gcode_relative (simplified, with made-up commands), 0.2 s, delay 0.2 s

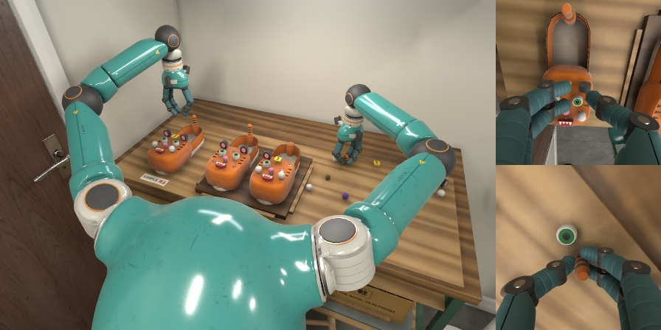R 604 -274 34, 0 0 -100, 61 -79 0, 3, tips 0 -10 145, 12 10 146, -12 10 147. L 566 283 187, 0 1 -100, -19 -98 -1, 16, tips 0 17 146, 12 -16 147, -12 -16 146. Base. Camera -271 -163 678, 76 20 -62, 23 -97 -3

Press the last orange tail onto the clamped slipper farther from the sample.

T1 G91 G1 X-2.1 Y16.8 Z20.5 A0.0 B0.0 C1.9 S0.0
T2 G91 G1 X0.0 Y0.0 Z0.0 A0.0 B0.0 C0.0 S15.8
